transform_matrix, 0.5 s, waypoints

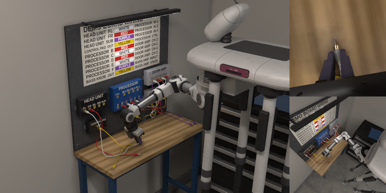R 648 90 20, 0 -42 -91, -100 0 0, 11. Camera -781 1483 1117, 65 -66 -38, -71 -71 0
matrix: -0.001 -1.000 -0.003 0.648 -0.908 0.002 -0.418 0.090 0.418 0.003 -0.908 0.020; gripper: 0.011

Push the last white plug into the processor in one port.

matrix: 0.407 -0.892 0.194 0.650 -0.810 -0.451 -0.375 0.086 0.422 -0.004 -0.907 0.162; gripper: 0.000
